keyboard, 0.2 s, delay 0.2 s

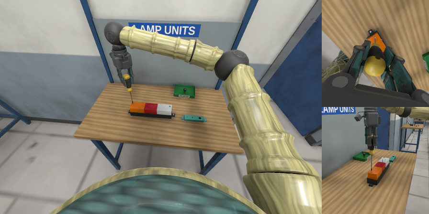R -187 392 567, 0 100 1, 83 -1 56, 32. Camera 656, 0 73 68, 100 0 0

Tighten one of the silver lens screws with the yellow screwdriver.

> d1 f3 e21 x9
